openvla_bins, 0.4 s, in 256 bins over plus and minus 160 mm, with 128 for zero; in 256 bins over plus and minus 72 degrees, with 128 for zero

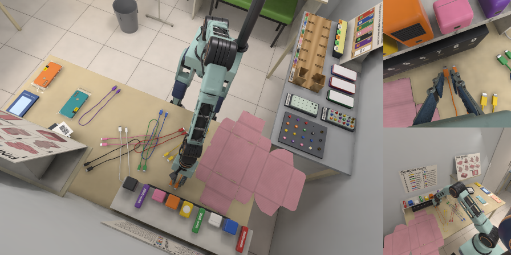R -66 256 1036, -25 63 73, -90 -44 8, 22. Base. Camera 1105, 10 -37 -92

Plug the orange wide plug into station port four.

130 133 132 128 128 127 40 128 128 128
